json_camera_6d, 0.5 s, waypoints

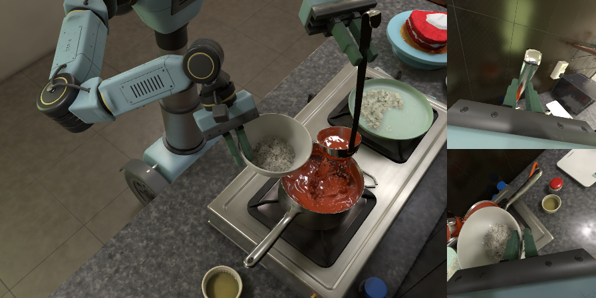R 39 17 791, 36 84 41, -90 43 -9, 11. L 220 -149 627, 32 87 -37, -95 26 -20, 17. Camera 939, -1 -59 -81
{"right": {"position": [0.039, 0.017, 0.791], "rotation": [0.254, 0.331, -0.909, -0.899, 0.428, -0.095], "gripper": 0.011}, "left": {"position": [0.220, -0.149, 0.627], "rotation": [0.074, -0.413, -0.908, -0.946, 0.260, -0.195], "gripper": 0.017}}

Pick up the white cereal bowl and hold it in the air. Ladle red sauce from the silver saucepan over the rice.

{"right": {"position": [0.090, 0.017, 0.790], "rotation": [0.250, 0.331, -0.910, -0.897, 0.434, -0.088], "gripper": 0.000}, "left": {"position": [0.166, -0.172, 0.602], "rotation": [0.115, -0.421, -0.900, -0.937, 0.254, -0.239], "gripper": 0.001}}
